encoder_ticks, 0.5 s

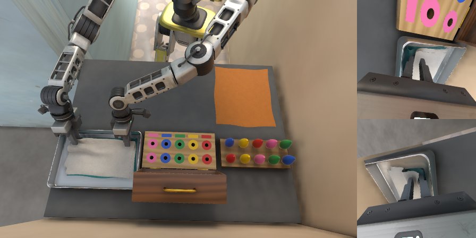R joints 58 18 -40 47 -135 67 -96, 674 -220 816, 42 15 -89, -85 -29 -45, 16. L joints 78 -10 -101 41 -119 68 -11, 608 -25 815, 43 14 -89, 85 28 45, 16. Torso joints 386. Base. Camera 733 215 1561, -36 -11 -93, -34 94 2
2709,2256,1597,2578,514,2805,953,16,2934,1938,902,2515,697,2824,1921,16,386,0,0,2048

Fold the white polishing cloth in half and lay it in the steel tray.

2726,2279,1589,2636,519,2882,983,22,2969,1967,925,2585,724,2872,1931,22,386,0,0,2048
